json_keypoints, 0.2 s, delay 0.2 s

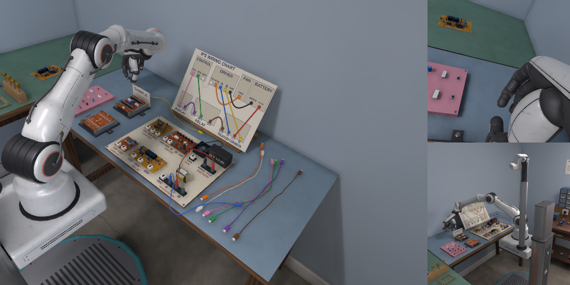R 678 396 917, -23 8 -97, 29 96 1, 8, tips 24 46 155, 25 88 157, 9 61 105, -14 57 94, -30 55 84. Base. Camera -122 -700 1719, 62 42 -66, 63 -77 11
{"arm": {"points": [705.5, 385.8, 1032.9, 674.0, 382.4, 916.4, 682.1, 408.8, 916.7], "thumb": [24.0, 45.8, 155.1], "index": [25.0, 88.1, 156.8], "middle": [9.1, 61.4, 105.4], "ring": [-13.7, 56.8, 94.0], "little": [-30.4, 55.5, 84.2]}, "base": [0.0, 0.0, 0.000]}

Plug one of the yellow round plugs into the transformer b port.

{"arm": {"points": [765.6, 336.2, 1047.8, 744.7, 334.3, 928.9, 752.2, 360.8, 930.3], "index": [24.9, 88.2, 156.7], "middle": [9.0, 61.4, 105.5], "ring": [-13.8, 56.8, 94.1], "little": [-29.9, 56.2, 83.5]}, "base": [0.0, -0.1, 0.000]}
